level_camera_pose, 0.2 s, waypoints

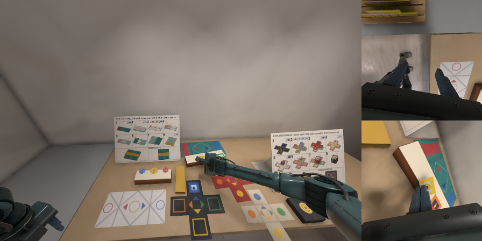R 139 581 511, -19 65 73, 10 -73 68, 0. L -397 489 126, 1 100 0, 20 -1 98, 65. Base. Camera 1432, 0 50 87, 100 0 0
R535645378481565573510427568000 L401622282501600500520499598065 B500500500

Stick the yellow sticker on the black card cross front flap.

R534644378489566574501425566000
